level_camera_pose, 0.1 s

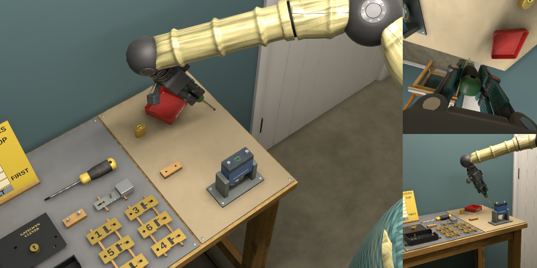R -34 1094 947, 40 86 31, -61 0 79, 31. Camera 1262, 0 80 59, 100 0 0
R492774487540586531439500579031

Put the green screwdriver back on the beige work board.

R491778486538587530439499579017
